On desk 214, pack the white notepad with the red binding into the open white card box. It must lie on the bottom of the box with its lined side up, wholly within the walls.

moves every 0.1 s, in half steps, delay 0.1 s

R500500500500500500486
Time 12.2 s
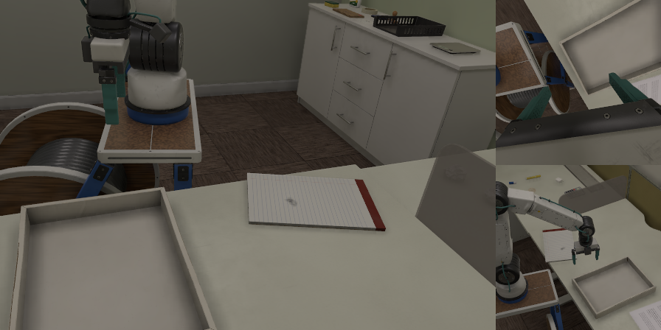C530 R448579428500600500515500401110

R509504502
R522512506497500500461
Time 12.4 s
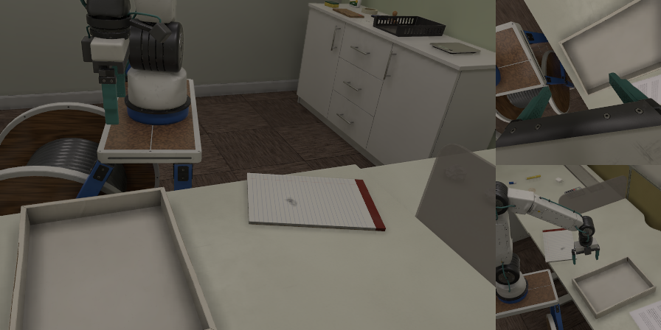C530 R448579428500600500515500401110

R542522511496500499500
R559530515493500499460
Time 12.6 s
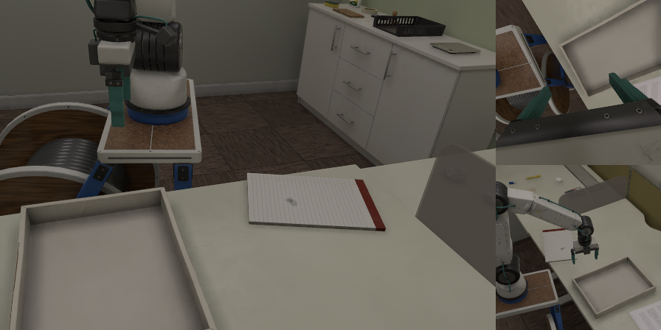C530 R453581429500600498515498401095

R573538518490502499460
R583540521489502498462
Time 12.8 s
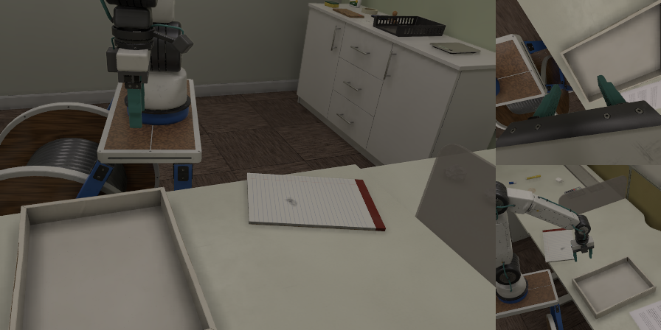C530 R461586431500600494515494401055

R588540523489502498500
R590540522489502498489
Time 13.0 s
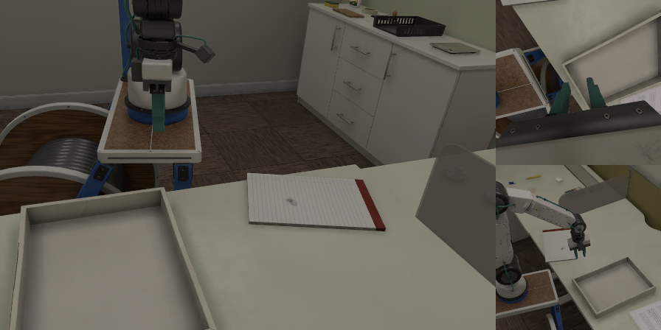C530 R468589433501600491514491401032

R590540522487500496500
R590538522487500496492
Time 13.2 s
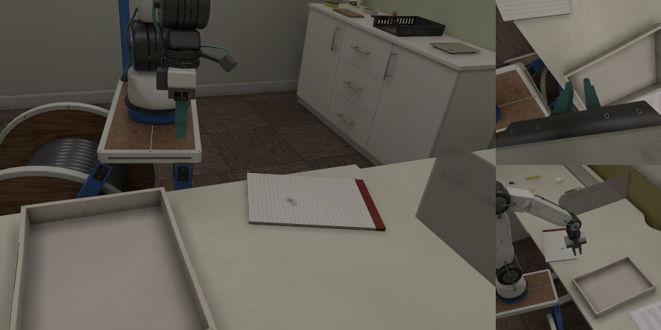C530 R481595436501599485514485402021

R592538521487502496500
R592538521487502496496
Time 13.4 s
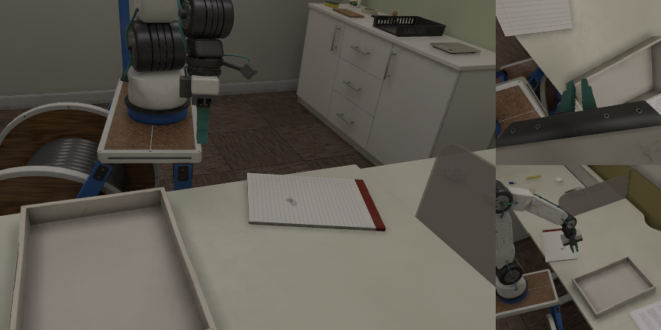C530 R491599438502598480513480403013

R590538522487500496500
R590538522486502498500
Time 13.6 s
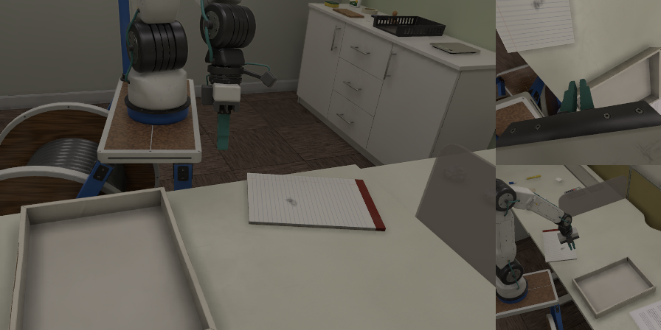C530 R501603441503597475512475404008

R590538522486502498500
R590538522484500497493
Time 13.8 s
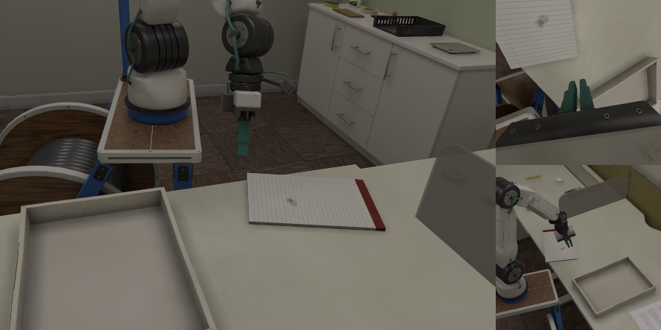C530 R511608443503595470511470405008

R589540521484502497500
R589542521486502498500
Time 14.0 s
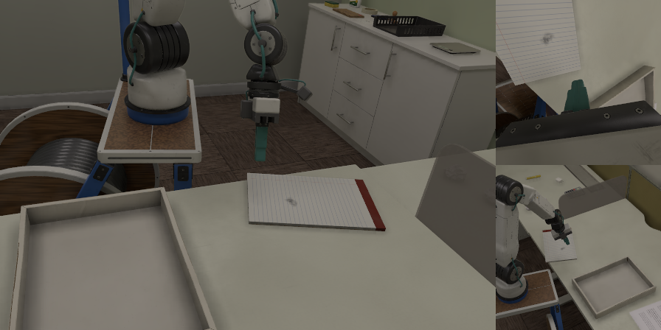C530 R521612446503593464510464407000

R587544520486502498500
R585548520484502497500
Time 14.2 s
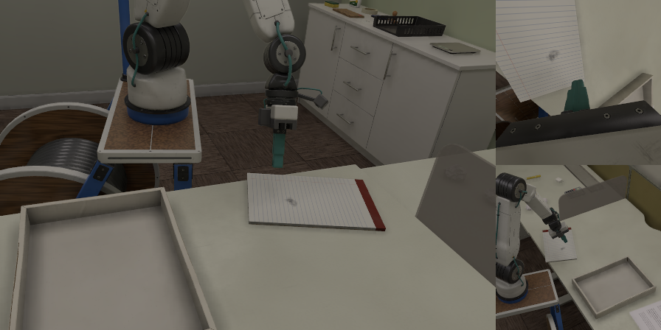C530 R528616448503592460510460409000

R579550517484502497500
R572550516484502497500
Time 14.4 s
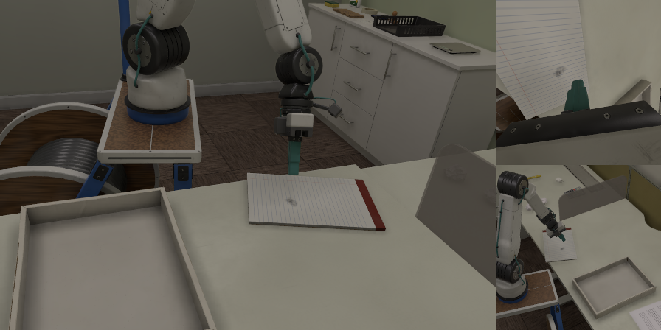C530 R540623450504588453509453412000

R559550513486502498500
R544548511487502496500
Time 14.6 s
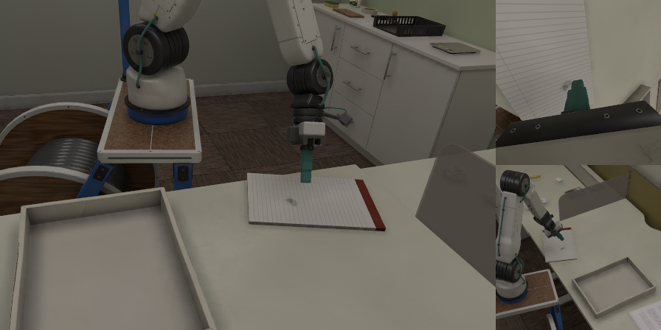C530 R545627452504586449508449414000

R529544507490500496500
R514536502493500499500
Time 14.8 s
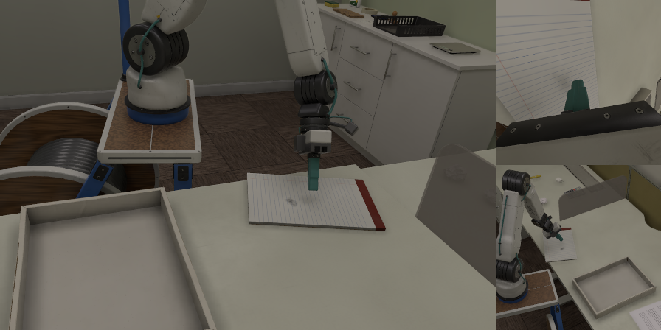C530 R550632453504583445507445417000

R506524500
R501510499499500499500
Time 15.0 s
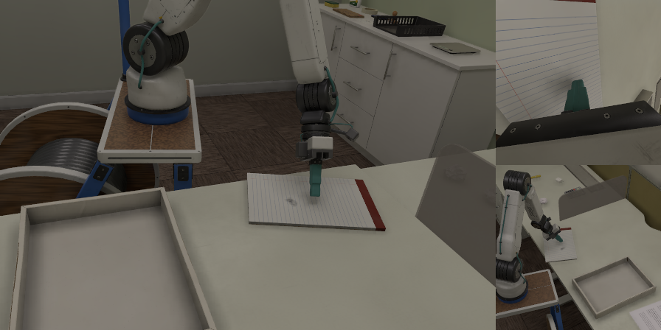C530 R551637453504582443507443418000

R500500500
hold
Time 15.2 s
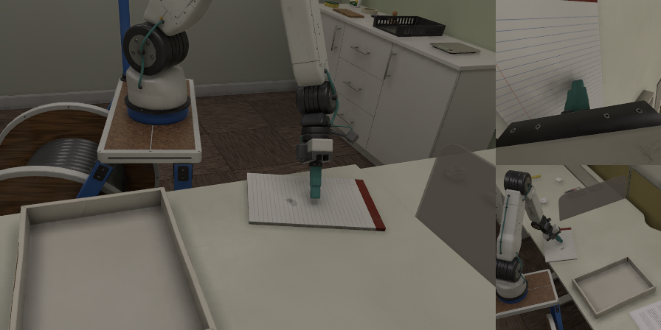C530 R551637453505582443507443418000

hold
R497504500
R497514500
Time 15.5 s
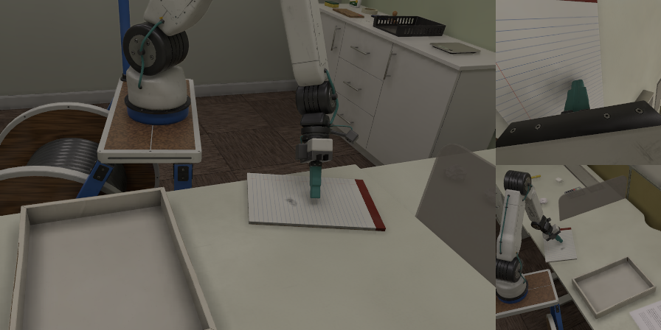C530 R551637453505582443507443418000

R500518500
R500516500
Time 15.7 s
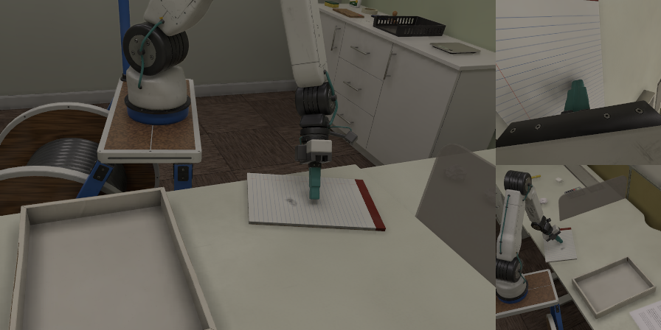C530 R551639453505582443507443418000

R499512510500498500500
R500512524501496501500
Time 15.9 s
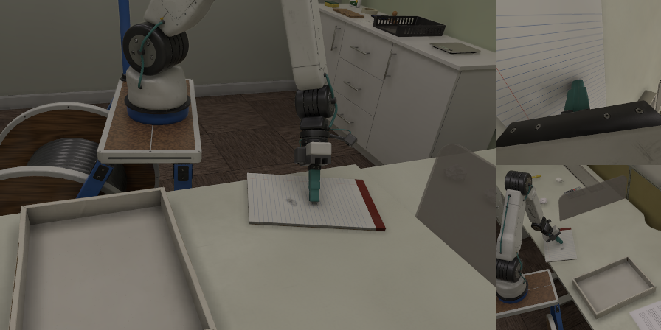C530 R551639453505582442507442419000

R498512547501490501500
R496512567503486500500
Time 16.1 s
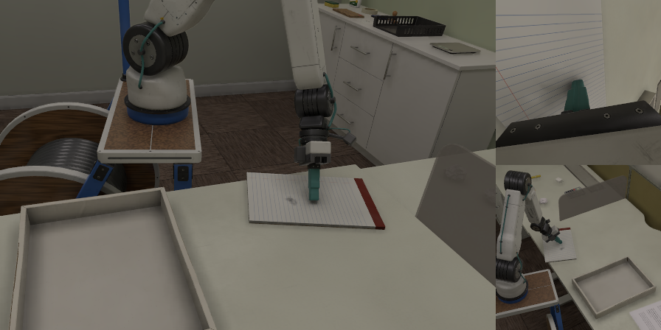C530 R551639456506581442508442419000

R495512577503484500500
R497512575503484503500
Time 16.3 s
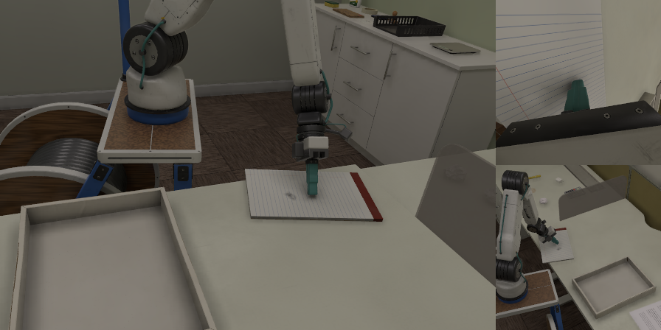C530 R551639464510581442513442420000

R498512565504486501500
R497512548504488501500
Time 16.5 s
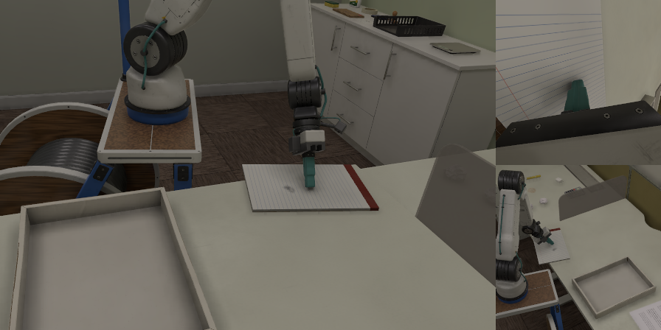C530 R550639470512581443517441421000

R499512528
R498512514
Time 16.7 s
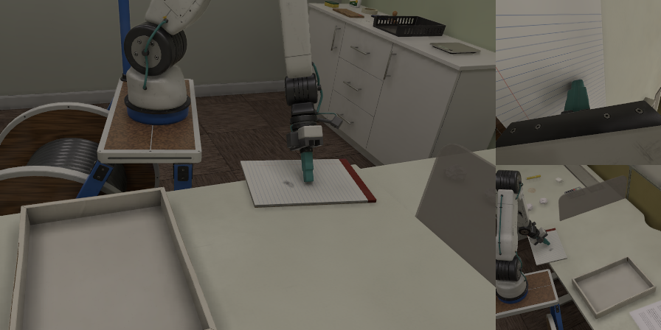C530 R550639475515581443521441422000

hold
hold
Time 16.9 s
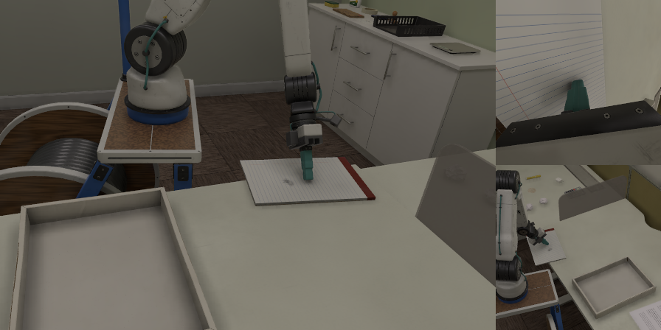C530 R550639476515581443521441422000

R497496503
R496478507500500500539
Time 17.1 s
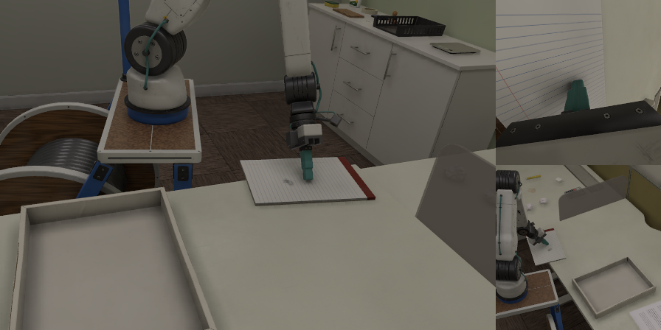C530 R550639476515582444521442421000

R493462523490500496500
R485458546478500494540
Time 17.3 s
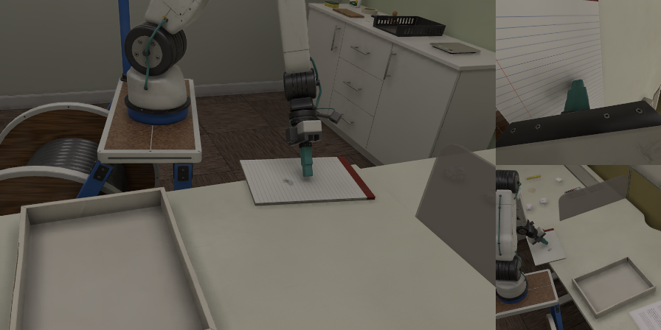C530 R549635479516579441520439423010

R478464569471500493540
R473474583467500492515
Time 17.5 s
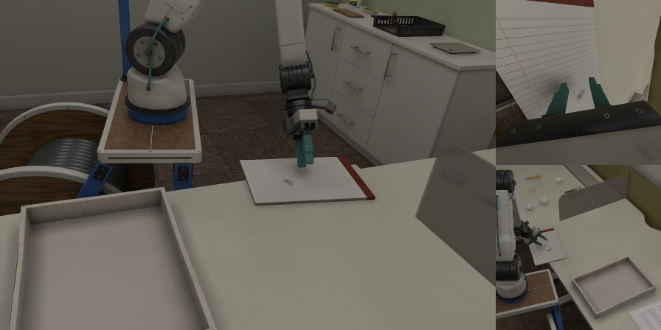C530 R548631484517574435519433428050

R470488586467500492500
R472500582470500492500
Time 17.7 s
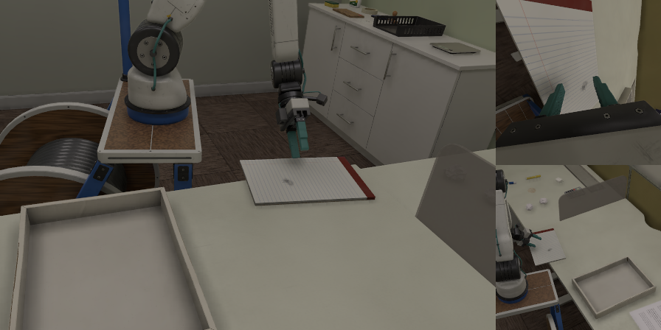C530 R544629496520562424516422440054

R479518565471500493500
R484532545474500493500
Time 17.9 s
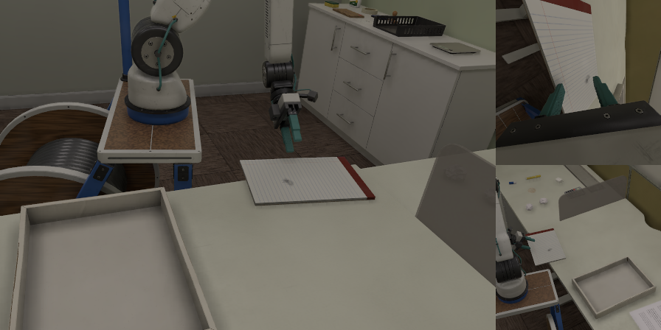C530 R541629502522555419514416447054

R493536520483500495500
R499530499490502499500
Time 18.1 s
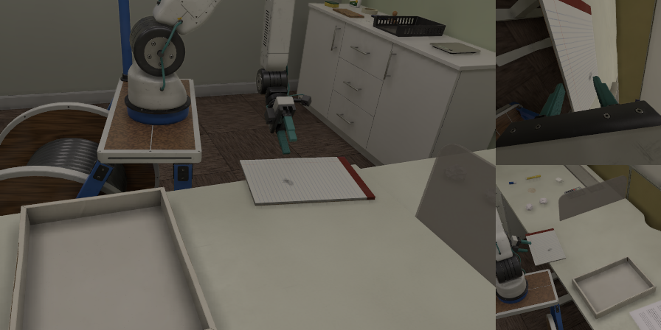C530 R540634506523546414512411456054

R500518494
R501506499500500500500
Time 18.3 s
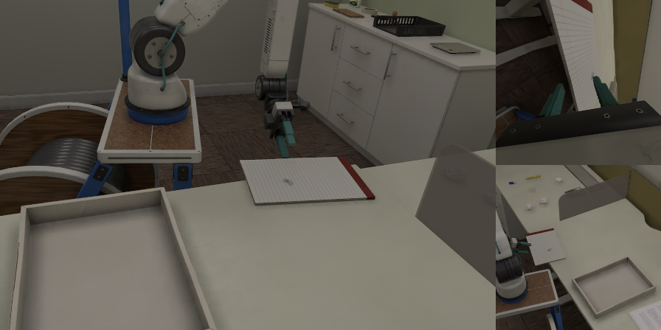C530 R540637506522544413511410458054

R500500500
hold
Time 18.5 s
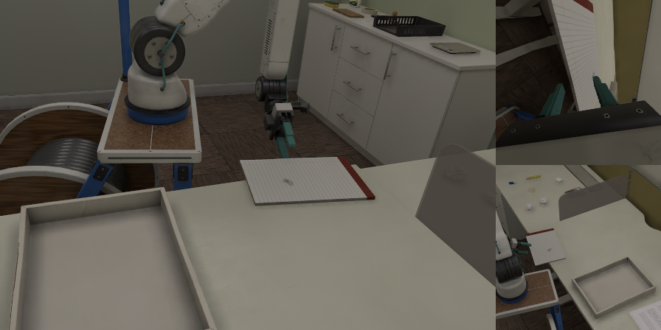C530 R540637506523544413511410458054

R500500497
R505508486
R508516470
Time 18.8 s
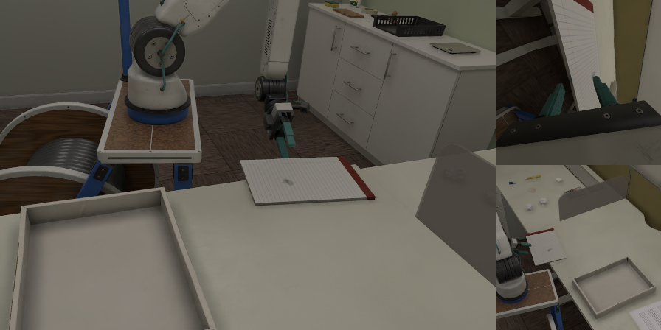C530 R540637505523544413511410457054

R511522456
R512524448499500499500
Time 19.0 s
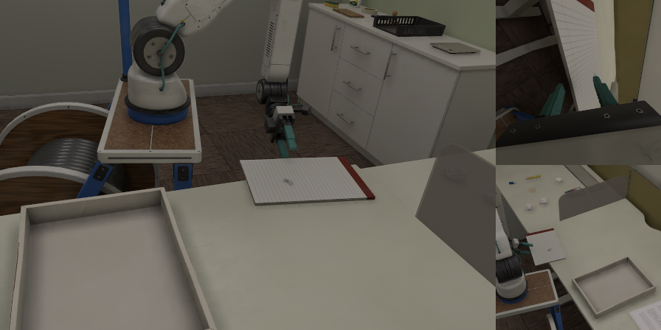C530 R541639501523544413511410457054

R512524451
R511518458
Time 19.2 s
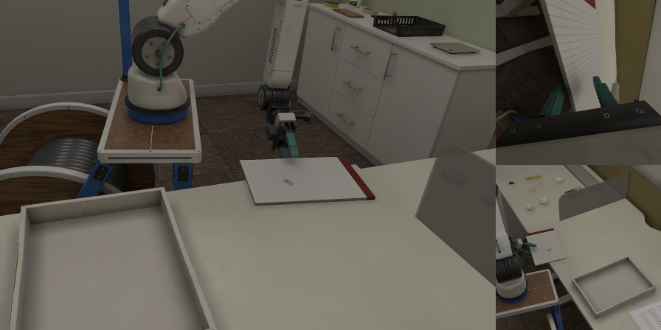C530 R542641496523544413511410458054

R509496473497500500500
R504474487493500499488
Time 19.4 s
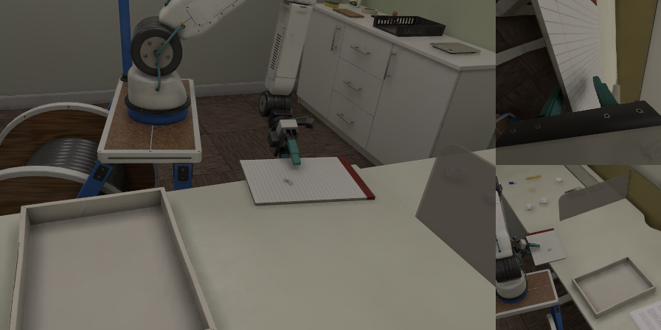C530 R544643491523543413511410458054

R501466493494498497500
R501468496494498497500
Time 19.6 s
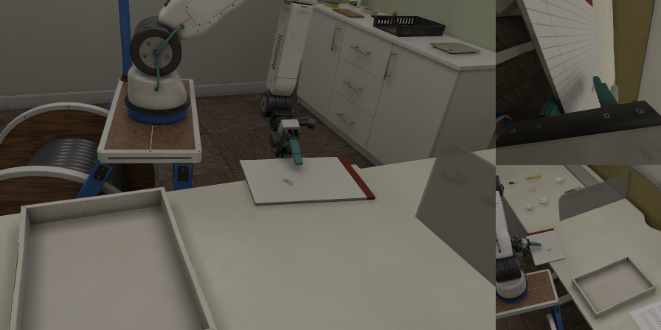C530 R544641490523541412511409460055

R500482497
hold
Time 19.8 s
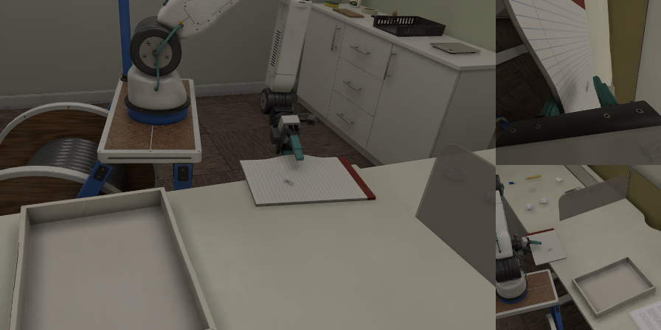C530 R544637489524539411510408462042

hold
R500498500500502500460
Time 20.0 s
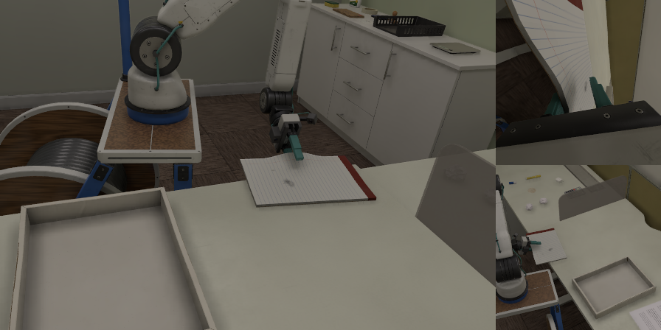C530 R544637489524539411510408463043

R500498500500502500460
R500498500500500500487
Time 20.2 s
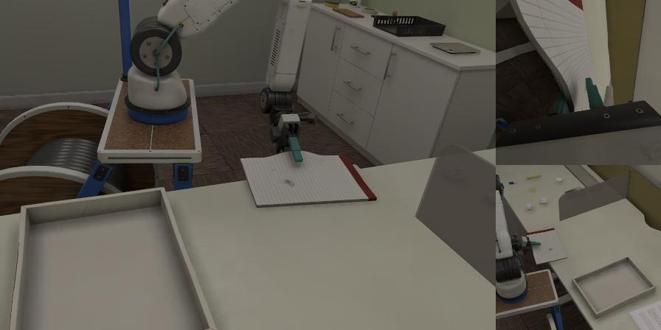C530 R544637489523539411510408463008

hold
hold
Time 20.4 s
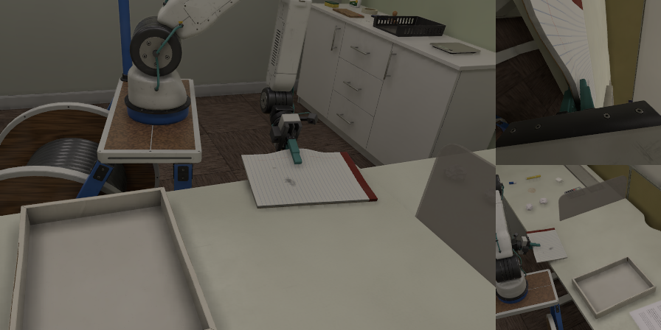C530 R544637489523538411510408463008

R500500500
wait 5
R497488492500502500500
R492476482501506501500
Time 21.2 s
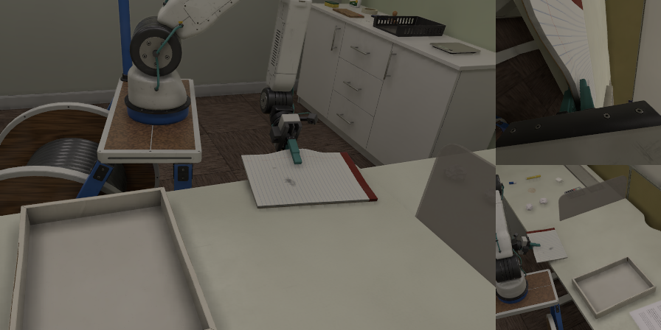C530 R544636489523538411510408463008

R484464470501512501500
R477454460500516500500
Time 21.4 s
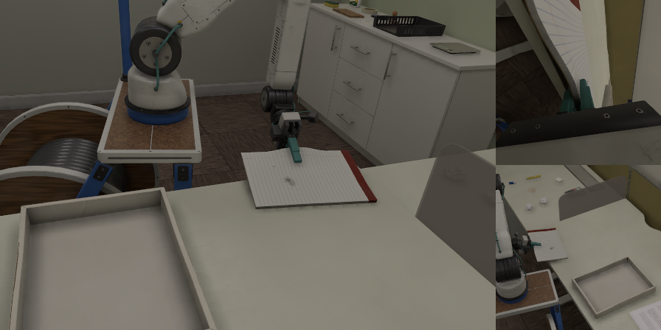C530 R544634487522539410509408462008

R469446448500522500500
R460442437500528500500
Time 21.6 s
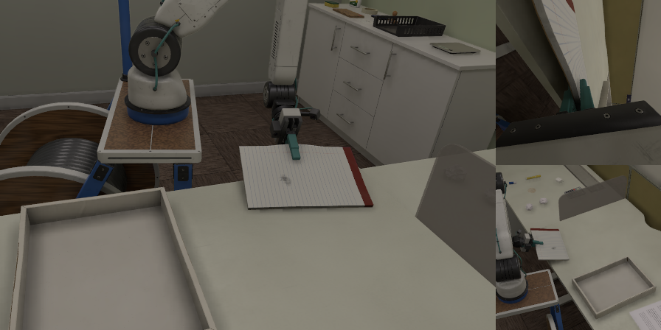C530 R540628481514540409506408461008

R453442430499530499500
R448442426497530500500
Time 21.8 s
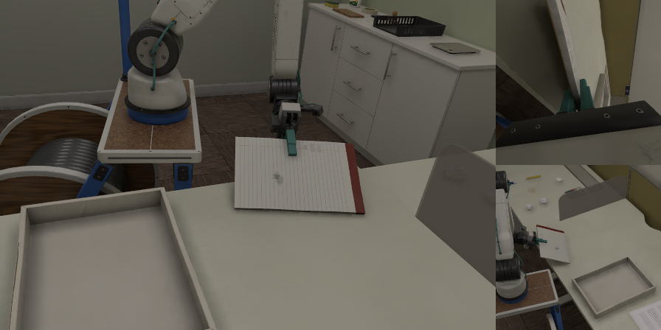C530 R535621474503540408502408460008

R443446426497532500500
R440452427496534499500
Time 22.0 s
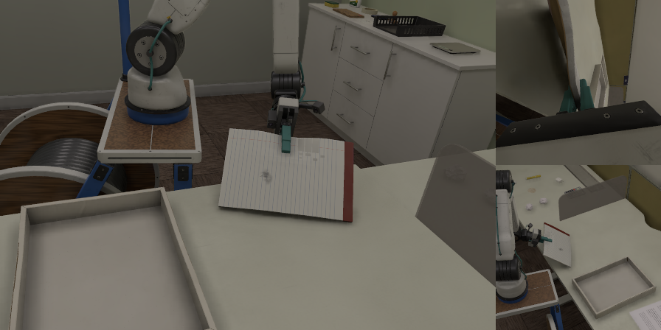C530 R529615465492540409497408460008

R437456427494534500500
R434460427496534502500
